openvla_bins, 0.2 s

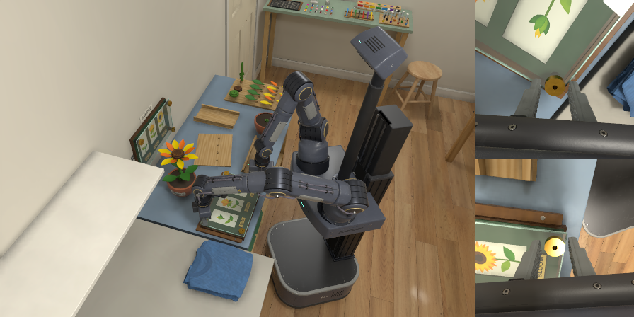R 105 106 1680, -3 69 72, 100 8 -4, 35. L -144 262 1520, -3 70 72, 19 71 -68, 35. Base. Camera 1335, 2 -69 -72

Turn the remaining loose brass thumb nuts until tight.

128 128 128 129 89 87 82 128 128 128 129 89 87 82 128 128 128
